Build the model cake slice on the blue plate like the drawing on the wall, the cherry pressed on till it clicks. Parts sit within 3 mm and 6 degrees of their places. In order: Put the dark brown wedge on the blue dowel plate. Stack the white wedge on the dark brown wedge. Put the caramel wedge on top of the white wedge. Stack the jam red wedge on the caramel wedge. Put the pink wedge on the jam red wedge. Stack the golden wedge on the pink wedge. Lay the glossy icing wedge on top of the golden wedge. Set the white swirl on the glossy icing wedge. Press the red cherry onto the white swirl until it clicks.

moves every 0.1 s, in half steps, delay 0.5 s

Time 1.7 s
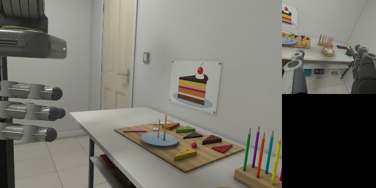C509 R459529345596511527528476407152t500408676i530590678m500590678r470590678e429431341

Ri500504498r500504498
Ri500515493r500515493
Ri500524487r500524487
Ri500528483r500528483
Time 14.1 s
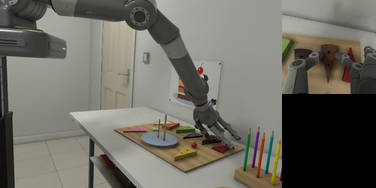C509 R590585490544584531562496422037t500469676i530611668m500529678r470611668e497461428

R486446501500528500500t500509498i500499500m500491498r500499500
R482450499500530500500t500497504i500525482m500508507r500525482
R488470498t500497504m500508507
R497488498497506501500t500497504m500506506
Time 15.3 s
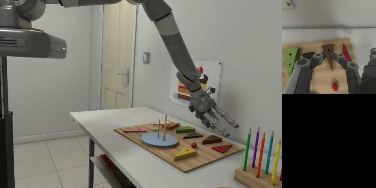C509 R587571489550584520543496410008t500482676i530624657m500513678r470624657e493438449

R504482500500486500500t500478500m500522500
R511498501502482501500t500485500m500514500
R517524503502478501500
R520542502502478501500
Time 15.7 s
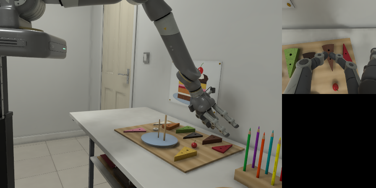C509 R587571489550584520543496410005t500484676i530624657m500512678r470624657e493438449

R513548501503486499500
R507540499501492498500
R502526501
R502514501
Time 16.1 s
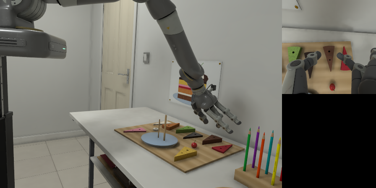C509 R589568490547584526553496415052t500461676i530624657m500537678r470624657e495439438

hold
hold
hold
hold
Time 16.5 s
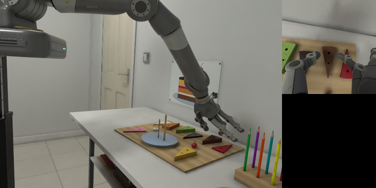C509 R591578490545584531561496421055t500460676i530624657m500538678r470624657e497454427

hold
R500510500502498501500
R499520497
R500528496
R501528498
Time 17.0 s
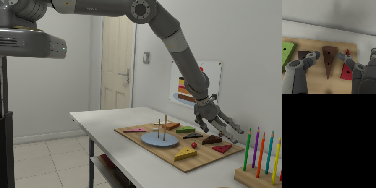C509 R591579490545584531561496421055t500459676i530624657m500538678r470624657e497456428

R500520500
R500512500
R501504498
hold
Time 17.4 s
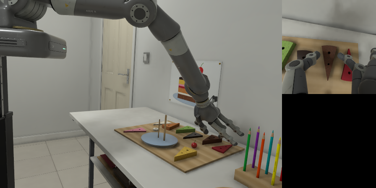C509 R591582490544584532562497422055t500459676i530624657m500538678r470624657e497459426

hold
hold
hold
Rt500505500m500495500
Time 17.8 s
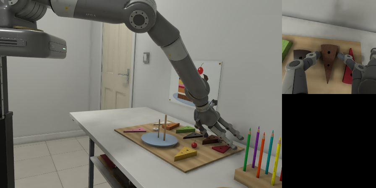C509 R591586490544584532562497421055t500459676i530624657m500538678r470624657e497464427

hold
Rt500505500m500495500
Rt500506500m500495500
Rt500506500m500495500
Rt500506500m500495500
Rt500502500m500495500
Rt500505498i500499501m500493498r500499501
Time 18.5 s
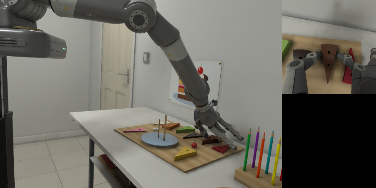C509 R591586490544584532562497421050t500462676i530624657m500535678r470624657e497464427

Rt500510497i500493506m500485495r500493506
Rt500514496m500479493
Ri500492506r500492506
Rt500515496i500492506m500479494r500492506
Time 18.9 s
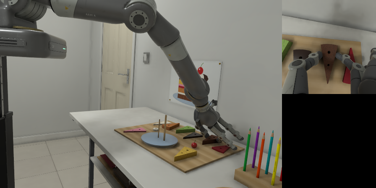C509 R591586490544584532562497421040t500467676i530624657m500531678r470624657e497464427

Ri500492506r500492506
Rt500514496i500492505r500492505
Ri500492505m500479493r500492505
R500492500500502500500i500492505r500492505
R500480500500506500500i500492505r500492505
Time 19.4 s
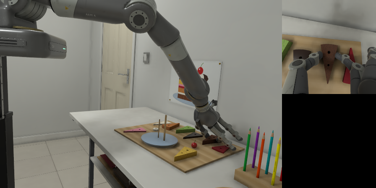C509 R591586490544584532562497421037t500468676i530618663m500529678r470618663e497464427

R496464503500512500500i500492505r500492505
R489452503500520500500
R486446501500526500500i500495502r500495502
R479448497497530501500
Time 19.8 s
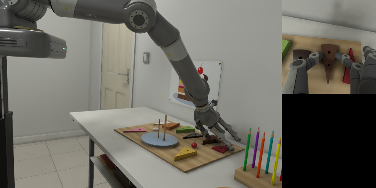C509 R591586490544584532562497421037t500469676i530608669m500529678r470608669e497464427

R475452495497532501500
R475452495498532499500i500498501r500498501
R467454493500534500500
R458454493499538502500
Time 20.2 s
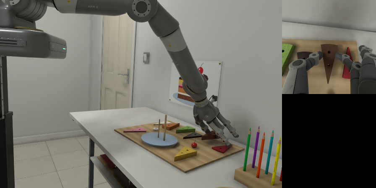C509 R590579490547584528554497416037t500469676i530600675m500529678r470600675e497452434

R449456492497542501500
R437458490497546501500
R427458487497550501500
R419462485497554501500e407476597
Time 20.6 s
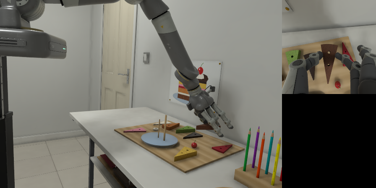C509 R585568489552584517534498406037t500469676i530596676m500529678r470596676e490433459

R413466484497554501500e405488594
R406470484497556501500e400496589
R405474486497556501500e403506581
R407482483498556503500e406520574
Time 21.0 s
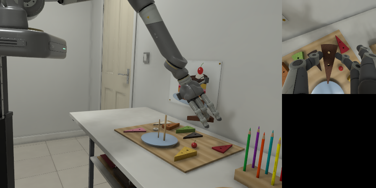C509 R575558487554584500503498400037t500469676i530595676m500529678r470595676e476423480

R409486482498554503500e411528565
R418494487499548502500e425532552
R432502487497540501500e443538541
R451514489496530503500e461542533
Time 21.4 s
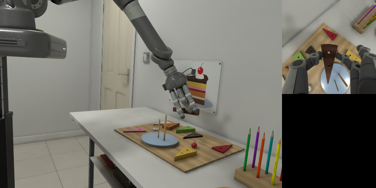C509 R557550483550584479464498407037t500469676i530595677m500529678r470595677e456418499

R465522492498520503500e474544527
R481522497499510502500e485536519
R492516498e491524511
R498506499499500502500e498510503
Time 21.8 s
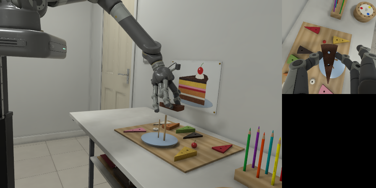C509 R537546479538584462431499428037t500469676i530595677m500529678r470595677e438421512

Re500502500
R500500500
hold
hold
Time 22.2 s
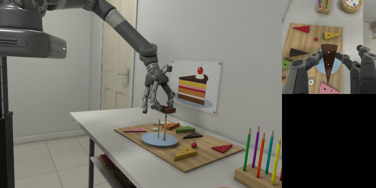C509 R530549477531584456420498440037t500469676i530595677m500529678r470595677e432429518

hold
hold
R500504500500502500500
R500510500
R500512500
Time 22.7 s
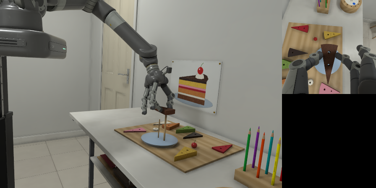C509 R529550477530584455420497440037t500469676i530595677m500529678r470595677e431431518

R500512500
R498514499
R499518497
R501524498
R500528500
R500526500
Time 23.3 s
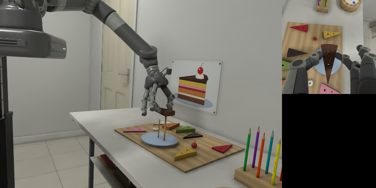C509 R529552478530584455419497441037t500469676i530595677m500529678r470595677e432432518

R500522500
R500526500
R500534500
R500544500e501542507
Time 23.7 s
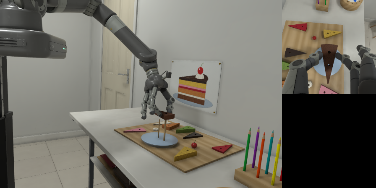C509 R529556477530584455419497441037t500469676i530595677m500529678r470595677e433435519

R500552500e497556510
R500556500e504552505
R500554500e509544500
R500546500e510536499
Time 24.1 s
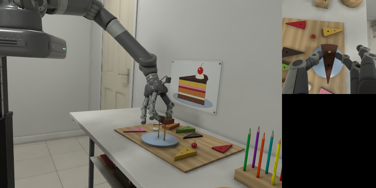C509 R529562477530584455419497441037t500469676i530595677m500529678r470595677e434440519

R498536499e508524498
R498524499
R500512500
R500504500
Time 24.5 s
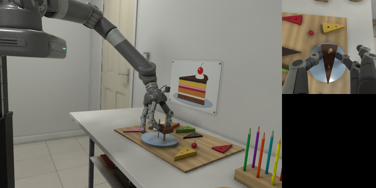C509 R529573477530584455419497441037t500469676i530595677m500529678r470595677e435450521

hold
hold
hold
hold
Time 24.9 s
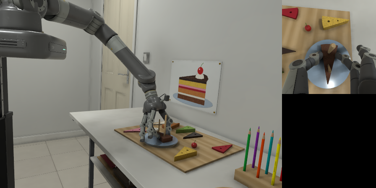C509 R529581477530584455419497441037t500469676i530595677m500529678r470595677e436457520

Rt500510498i500502499m500482495r500502499
Rt500496504i500509495m500501503r500509495
Rt500466507i500517491m500531506r500517491
Rt500448502i500524485m500544504r500524485
Rt500448499i500522484m500549499r500522484
Ri500513490m500534495r500513490
Rt500477493i500507494m500522494r500507494
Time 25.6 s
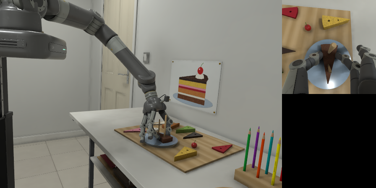C509 R529582477530584455419497441037t500469676i530595676m500529678r470595676e436457520

Rt500486494i500503497
Rt500492497m500506498
R500494500t500505499m500493500r500501499
R500484500t500512500m500488500
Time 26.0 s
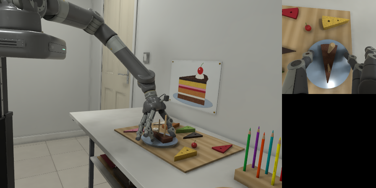C509 R529582478530584455420498441115t500429682i530617663m500568684r470617663e436457521

R500466500500498500500m500488500
R500448500500494500500t500510499m500490499
R501434510502482501500t500508499m500489499
R503428527503470502500t500507500m500489500
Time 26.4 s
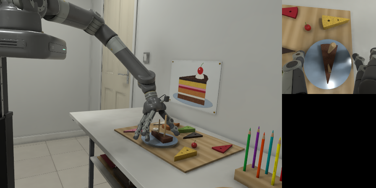C509 R529582477530584455419497441152t500409676i530624658m500589678r470624658e436457520

R506432547504460500500t500507500m500488500
R510444565504454500500t500507500m500487500
R513458583503452502500t500508500m500488500
R517472594503452504500t500508500m500488500
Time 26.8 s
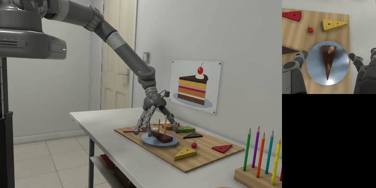C509 R529575478531584456421497439133t500420676i530624657m500576678r470625657e435451521

R517484601503452504500t500508500m500488498
R517492605505452503500t500509500m500488494
R519498606505454503500t500510500m500488489
R520504605504456505500t500510499m500487484
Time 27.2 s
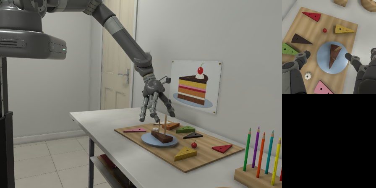C509 R531561488541586469442499419110t500428676i530624657m500561678r470625657e433431517

R520508605504456505500t500510500m500496493
R520512605504456505500t500510499m500497493
R518516604503456504500t500512493m500498497e560514474
R518520604503458504500t500512488
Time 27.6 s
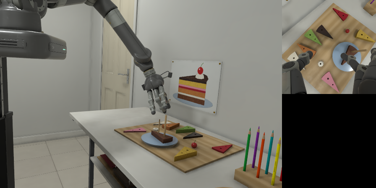C509 R535557510547587488475500403086t500437676i530624657m500546676r470625657e437422513

R519528602504460505500t500512484
R518536595503460506500t500509491m500498499
R515542579503466504500t500504501i500498503m500494498r500496503
R513546560503474504500t500498501i500501500m500501500r500500501
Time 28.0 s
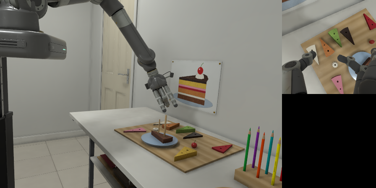C509 R539558534546589505509501400065t500447676i530624657m500536663r470625657e446423508

R505546540503484504500t500500496m500501500r500501499
R503538520502492501500t500501496i500501499m500502501
R499530506t500501500i500497502m500495498r500498502
R500518500t500498502i500499500m500501501r500501500
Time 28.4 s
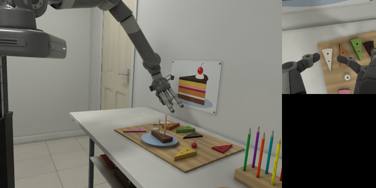C509 R543564556539590519539502408047t500463662i530624657m500533660r470625657e458432504

R501510498502500501500t500500498
Rt500501497i500502499m500503501
hold
R497500501
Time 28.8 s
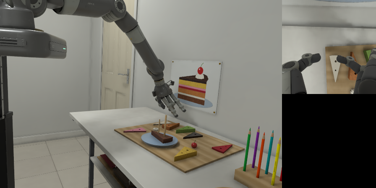C509 R545573566535591524552503414045t500464659i530625657m500532660r470624657e464445503

Rr500502498
hold
hold
R492500510
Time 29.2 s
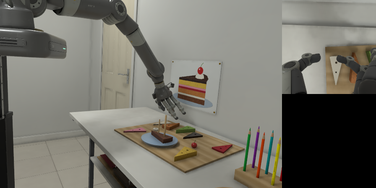C509 R546575566534591525552504415045t500464659i530624657m500533660r470624658e465447502

R485502524502500501500
R475504541503500502500r500503497
R466508552505500503500
R461512563505498503500
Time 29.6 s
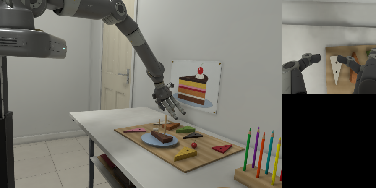C509 R545575567534591525552504415045t500465658i530625657m500533660r470623659e465447502

R460518565505498503500
R469526547503500502500
R483530527
R491530511503500499500
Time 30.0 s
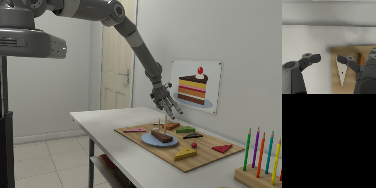C509 R541576573533590527552506415045t500465658i530624657m500533660r470623659e463449504

R496526500
R491516488502500501500
R481508480
R476508473
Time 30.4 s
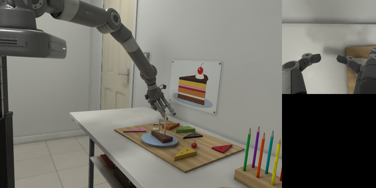C509 R534581585532590529552509415045t500465658i530624657m500533660r470622659e458457508

R476506473
R476506473
R476506473r500502497
R476506473
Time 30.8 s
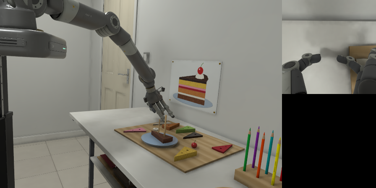C509 R532585585532590530553509416045t500465658i530624657m500533660r470624658e457461509

R476506473r500503497
R476506473r500503496
R476506473r500504496
R476506473r500503496
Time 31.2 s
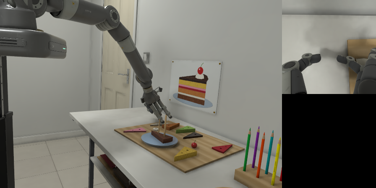C509 R528585580532590529553509416045t500465658i530624657m500533660r470624658e456454510

R476504473r500503495
R482498479r500503495
R487488486r500504495
R494472490501502503500r500504494
